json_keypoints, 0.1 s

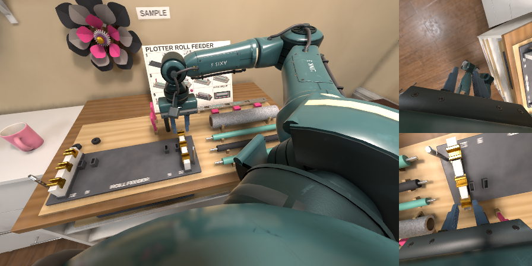R 394 -272 947, 1 0 -100, 51 86 1, 32. L 331 331 1051, 0 0 -100, 34 -94 0, 32. Base. Head -45 45. Camera 87 -57 1295, 50 -50 -71, -71 -71 0
{"right": {"points": [393.1, -271.8, 1067.3, 381.1, -294.4, 947.2, 407.7, -249.3, 947.5]}, "left": {"points": [330.3, 330.8, 1171.1, 339.6, 306.2, 1051.1, 321.6, 355.3, 1051.0]}, "base": [0.0, 0.0, 0.000], "head": [-0.785, 0.787]}

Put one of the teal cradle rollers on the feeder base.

{"right": {"points": [380.5, -293.0, 1070.8, 371.4, -317.0, 950.7, 392.0, -268.9, 950.9]}, "left": {"points": [330.3, 330.6, 1171.1, 339.6, 306.0, 1051.1, 321.7, 355.1, 1051.1]}, "head": [-0.783, 0.787]}
